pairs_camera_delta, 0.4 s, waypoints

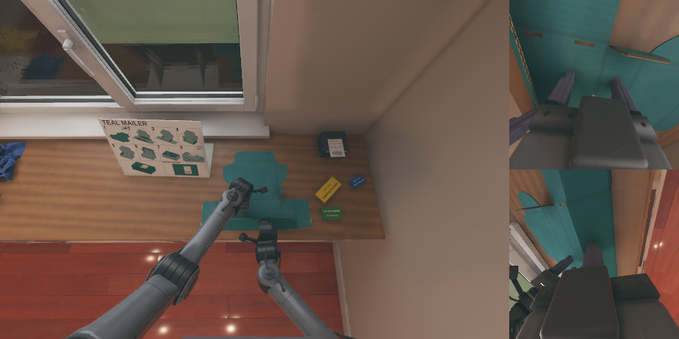R 42 238 915, 0 -24 97, 0 97 24, 0. L -48 148 979, -1 36 93, -1 -93 36, 70. Base. Head 0 69. Camera 1721, 0 -36 -93

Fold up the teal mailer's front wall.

R: position x=+0 y=-8 z=+14 rotation rx=+0.0 ry=-0.1 rz=+0.0 | L: position x=-1 y=+5 z=+5 rotation rx=+0.0 ry=-0.2 rz=+0.7 grip=+1 | base forward=+0 left=+0 turn_left=+0.0 | head pan=+0.1 tilt=+0.0
